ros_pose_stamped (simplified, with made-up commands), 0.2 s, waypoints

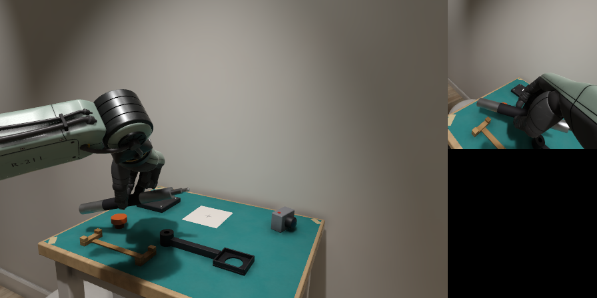R 484 -17 103, 10 33 -94, 94 27 19, 18, tips 20 38 148, 30 74 149, 8 76 149, -13 52 67. Camera 36 -457 347, 88 42 -22, 44 -90 3
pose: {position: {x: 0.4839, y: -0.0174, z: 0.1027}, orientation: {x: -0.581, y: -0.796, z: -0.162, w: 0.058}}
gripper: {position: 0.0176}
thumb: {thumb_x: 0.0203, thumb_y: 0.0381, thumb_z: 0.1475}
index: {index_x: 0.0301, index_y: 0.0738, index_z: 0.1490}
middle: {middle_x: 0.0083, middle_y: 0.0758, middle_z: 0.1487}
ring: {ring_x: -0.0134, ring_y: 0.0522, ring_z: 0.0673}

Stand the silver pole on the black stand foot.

pose: {position: {x: 0.5266, y: -0.0021, z: 0.1397}, orientation: {x: -0.488, y: -0.859, z: -0.145, w: -0.049}}
gripper: {position: 0.0031}
thumb: {thumb_x: 0.0214, thumb_y: 0.0573, thumb_z: 0.1404}
index: {index_x: 0.0287, index_y: 0.0651, index_z: 0.1464}
middle: {middle_x: 0.0077, middle_y: 0.0650, middle_z: 0.1444}
ring: {ring_x: -0.0134, ring_y: 0.0522, ring_z: 0.0672}
